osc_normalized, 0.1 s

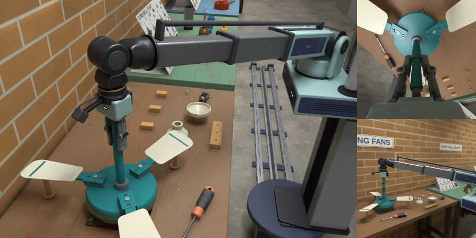R 682 687 1107, 0 0 -100, 86 -51 0, 23. Base. Camera 449 1321 1601, 11 -83 -54, -99 -14 2

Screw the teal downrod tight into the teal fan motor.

[0.000, 0.000, 0.000, 0.000, 0.000, 0.069, 0.26, 0.000, 0.000, 0.000]
